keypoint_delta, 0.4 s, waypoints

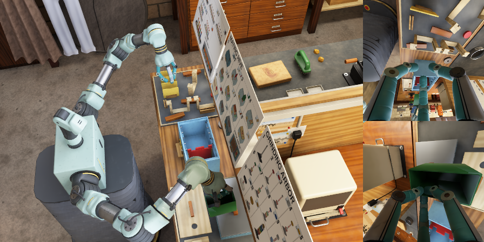R 85 1319 633, 45 89 7, -84 40 36, 2, tips 0 -8 147, 8 4 147, -8 6 148. L -139 1296 1229, 19 93 -31, 64 12 76, 25, tips 0 21 147, 18 -11 146, -18 -11 146. Base. Camera 1527, -5 80 60, 100 7 0

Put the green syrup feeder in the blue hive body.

R455462663495502504502498500t500506497i493500497m510493494 L500500500502501504497499497t500500500i500500500m500500500 B500500500
